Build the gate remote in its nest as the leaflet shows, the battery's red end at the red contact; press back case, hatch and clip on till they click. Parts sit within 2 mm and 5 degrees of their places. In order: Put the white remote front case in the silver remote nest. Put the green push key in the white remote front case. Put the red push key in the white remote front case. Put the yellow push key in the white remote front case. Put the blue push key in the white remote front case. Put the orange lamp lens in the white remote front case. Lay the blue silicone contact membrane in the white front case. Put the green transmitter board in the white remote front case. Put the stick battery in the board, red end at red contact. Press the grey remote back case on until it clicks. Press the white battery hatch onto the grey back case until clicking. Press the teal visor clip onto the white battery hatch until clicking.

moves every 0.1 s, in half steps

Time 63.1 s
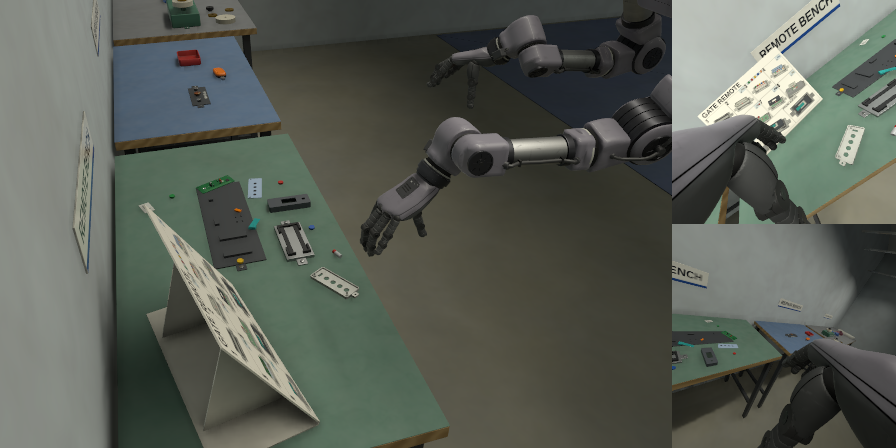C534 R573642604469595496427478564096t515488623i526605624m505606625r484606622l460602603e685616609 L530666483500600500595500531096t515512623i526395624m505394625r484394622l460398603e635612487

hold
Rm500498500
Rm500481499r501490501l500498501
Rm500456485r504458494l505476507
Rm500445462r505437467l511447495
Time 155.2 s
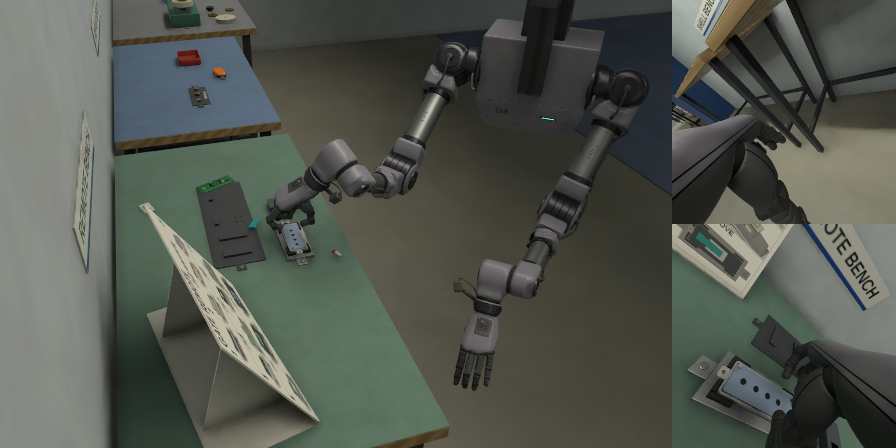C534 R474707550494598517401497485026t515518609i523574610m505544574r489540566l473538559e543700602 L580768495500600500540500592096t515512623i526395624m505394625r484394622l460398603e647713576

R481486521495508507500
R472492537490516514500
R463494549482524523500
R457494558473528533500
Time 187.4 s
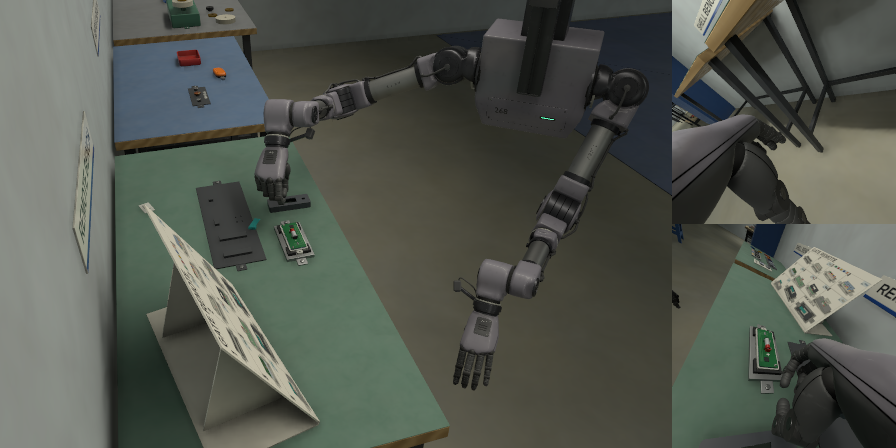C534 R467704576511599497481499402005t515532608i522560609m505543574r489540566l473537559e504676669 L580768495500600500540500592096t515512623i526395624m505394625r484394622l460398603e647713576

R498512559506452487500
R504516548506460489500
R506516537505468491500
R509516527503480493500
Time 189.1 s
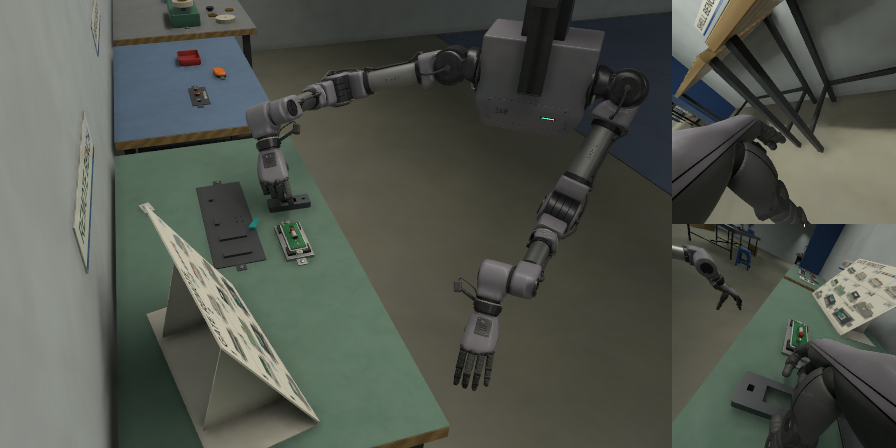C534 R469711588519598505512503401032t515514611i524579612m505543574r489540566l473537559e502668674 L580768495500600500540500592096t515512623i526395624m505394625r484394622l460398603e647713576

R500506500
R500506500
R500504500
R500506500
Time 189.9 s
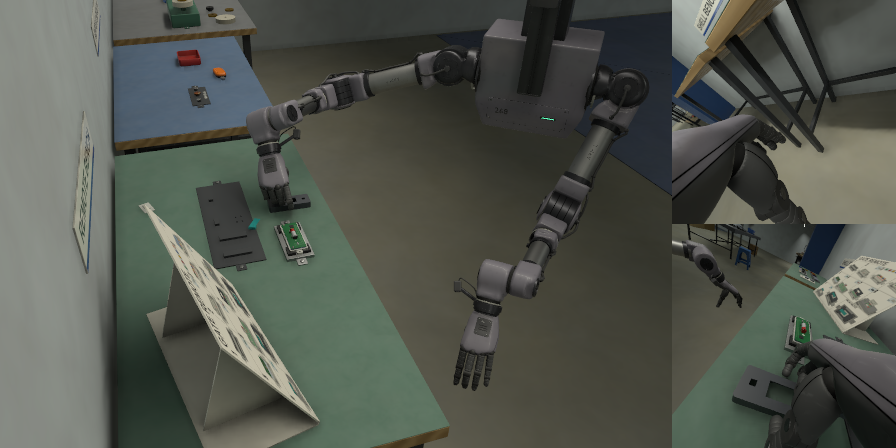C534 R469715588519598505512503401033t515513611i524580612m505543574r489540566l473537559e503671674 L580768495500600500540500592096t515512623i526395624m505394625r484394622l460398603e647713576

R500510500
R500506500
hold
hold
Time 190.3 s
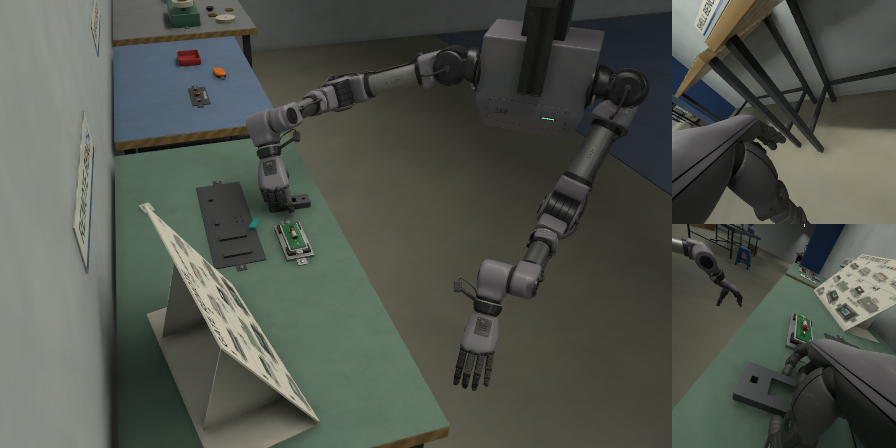C534 R469716588519598505512503401033t515513611i524580612m505543574r489540566l473537559e503672674 L580768495500600500540500592096t515512623i526395624m505394625r484394622l460398603e647713576

hold
Rt500503497i500496497
Rt500505497i499495497
Rt500505498
Rt500504500i499496500
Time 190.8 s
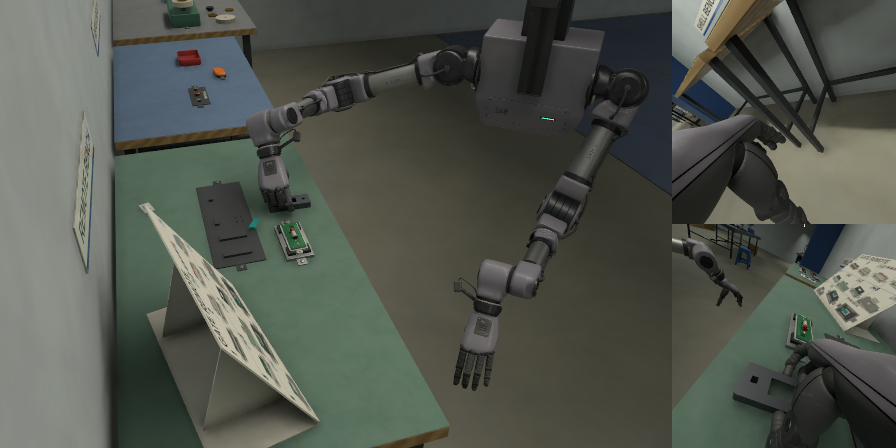C534 R469716588519598505512503401026t515518608i523575609m505543574r489540566l473537559e503672674 L580768495500600500540500592096t515512623i526395624m505394625r484394622l460398603e647713576

Rt500506500i499495500
Rt500502500i500499500
Rt501504499i500497499m500500498r500500498l500500499
Rt501505499i500496498m500500497r500500497l500500497
R500498500m500500497
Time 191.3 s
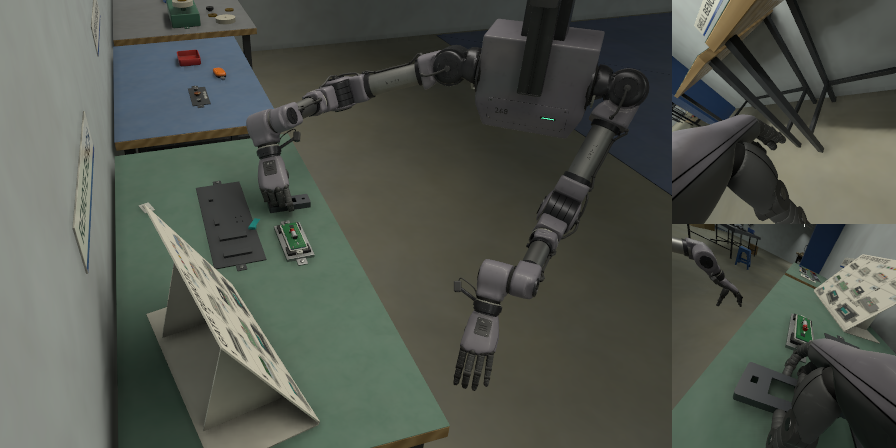C534 R469716588519598505512503401024t515520608i523574610m505544573r489540564l473537558e503672674 L580768495500600500540500592096t515512623i526395624m505394625r484394622l460398603e647713576

R500490500t501505499i500494498m500500497r500500497
R500484500m500500497r500500497l500500498
R500482500m500500497l500500498
R500480500m500500497r500500497l500500498
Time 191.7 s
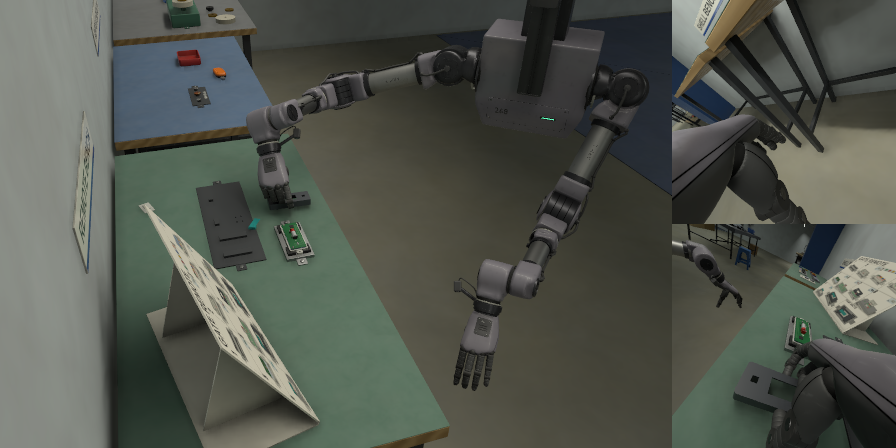C534 R469714588519598505512503401024t515520608i523574609m505544569r489540561l473537555e502670674 L580768495500600500540500592096t515512623i526395624m505394625r484394622l460398603e647713576

R500478500m500500497l500501498
R500482500
Rm500500497r500501498l500501498
hold
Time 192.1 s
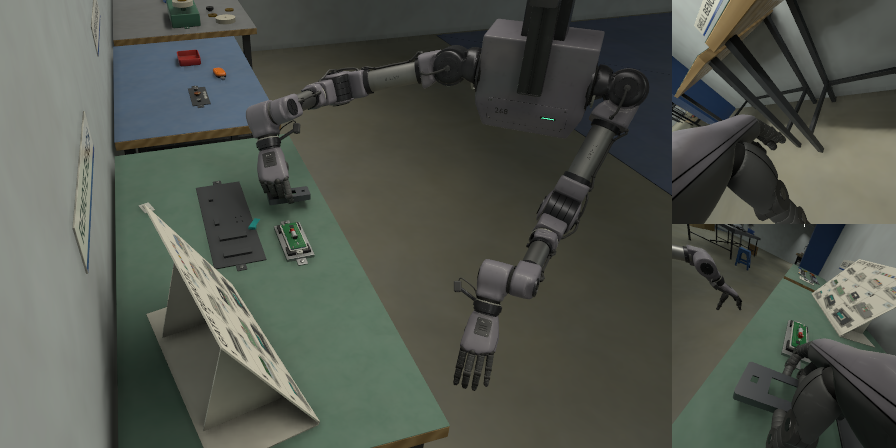C534 R469710588519598505512503401024t515520608i523574609m505544566r489540558l473538553e502668675 L580768495500600500540500592096t515512623i526395624m505394625r484394622l460398603e647713576

hold
R502486486498504500500t500505499m500501498r500501499l500501499
R505472471497508505500
R508470452493522509500
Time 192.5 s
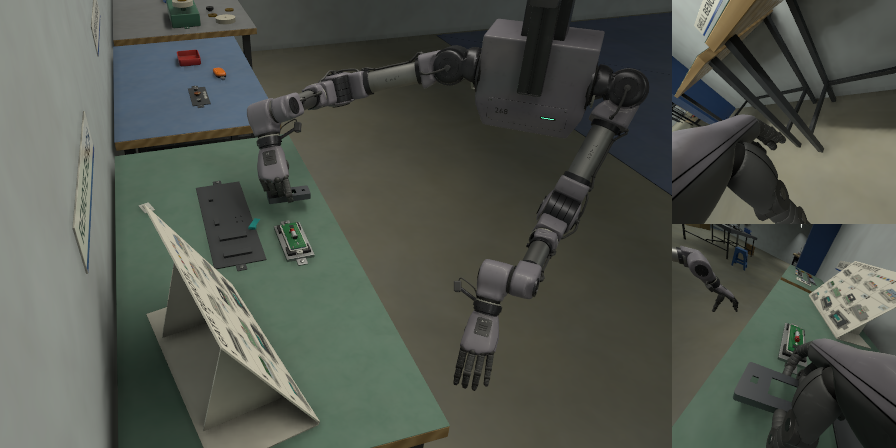C534 R469707585518598504509502400024t515520608i523574609m505544563r488542557l472539552e502668673 L580768495500600500540500592096t515512623i526395624m505394625r484394622l460398603e647713576

R512476439490536512500t501505499r500501499l500501499
R515484431487552508500
R515488429488560504500
R513494431492566499500
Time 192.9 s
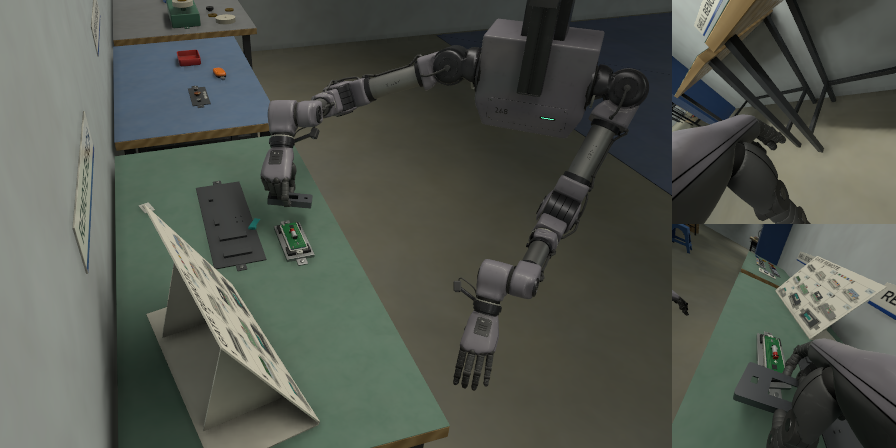C534 R472703570511599492474495404024t515520608i523574609m505545563r488543556l472540551e504677670 L580768495500600500540500592096t515512623i526395624m505394625r484394622l460398603e647713576

R512498435493570495500
R510502440497572492500
R510504448501570492500
R509508454503566491500
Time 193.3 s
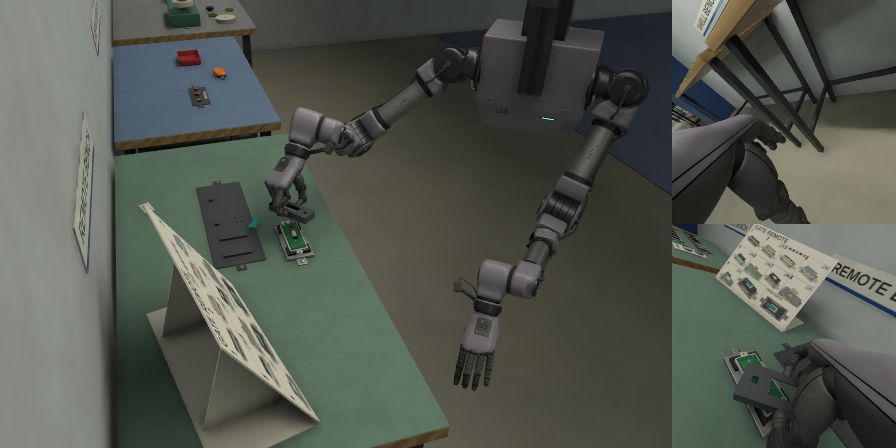C534 R474703557510598483430495429024t515520608i523574609m505545563r488543556l472540551e517699647 L580768495500600500540500592096t515512623i526395624m505394625r484394622l460398603e647713576

R507510458505566491500
R507512466507560491500
R508512472507552493500
R505510481505542495500
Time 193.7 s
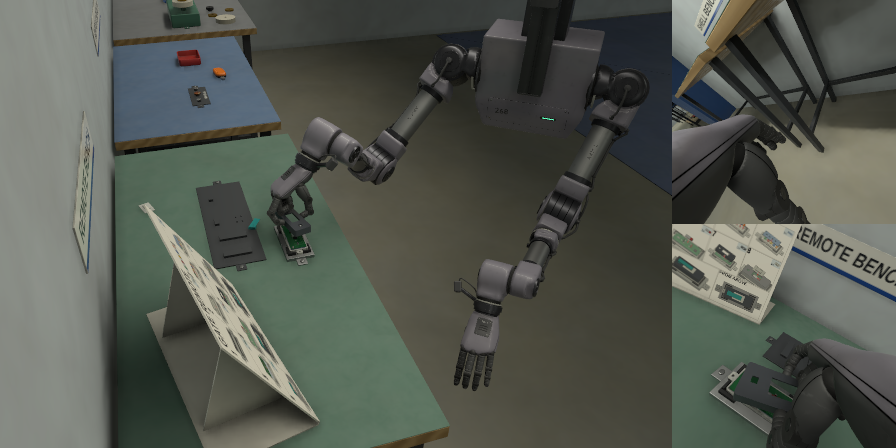C534 R475705550509598481406502465024t515520608i523574609m505545563r488543556l472540551e531705623 L580768494500600500540500592096t515512623i526395624m505394625r484394622l460398603e647713576

R504510485504534497500
R504512489504522499500
R504512489502514500500
hold
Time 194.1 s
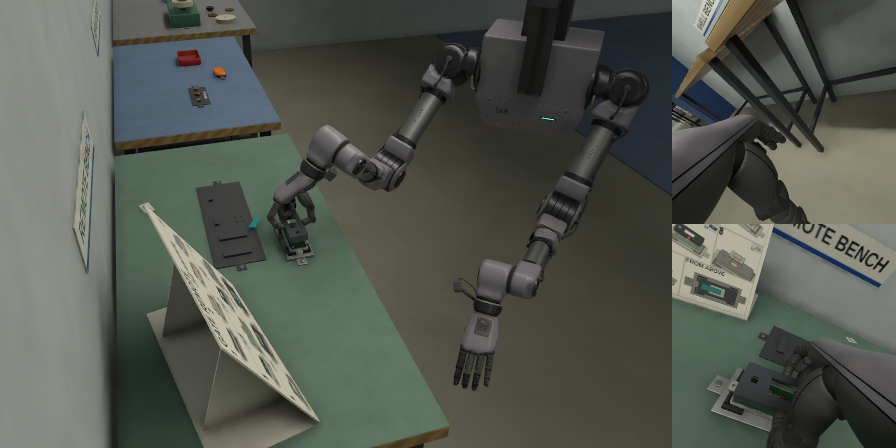C534 R476707547507598481401504484024t515520608i523574609m505545563r488543556l472540551e537705615 L580768495500600500540500592096t515512623i526395624m505394625r484394622l460398603e647713576

R500502498
hold
hold
R500502498
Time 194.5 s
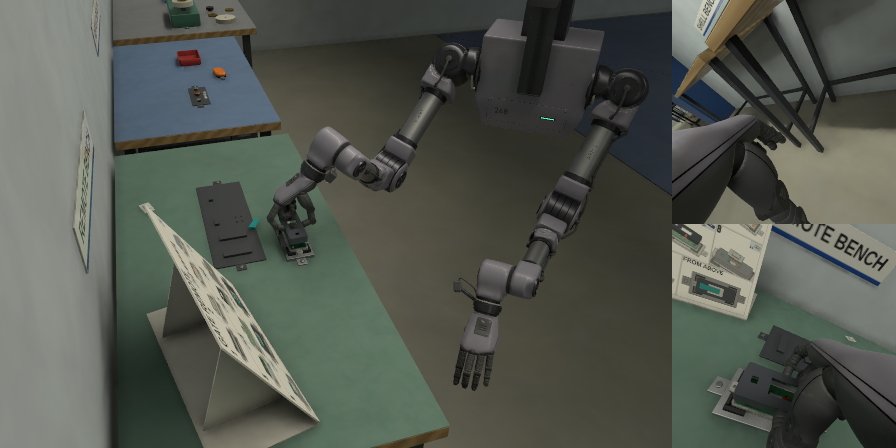C534 R476707546507598481401504484024t515520608i523574609m505545563r488543556l472540551e537705614 L580768495500600500540500592096t515512623i526395624m505394625r484394622l460398603e647713576

R500504498500502500500
R500506500
R500508500
R500510500
